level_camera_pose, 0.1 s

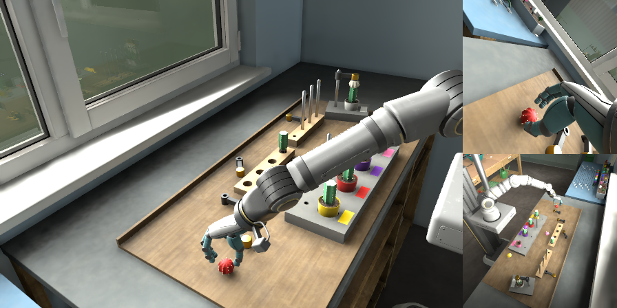R -42 571 542, 0 100 0, -94 0 35, 37, tips 13 15 105, 20 64 105, 6 65 105. Base. Camera 615, -3 52 86, 100 5 0
R490643386500600500406500535037t500500500i500500500m500500500 B500500500

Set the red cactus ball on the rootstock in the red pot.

R490647386500600500406500535024t500506500i500495500m500494500
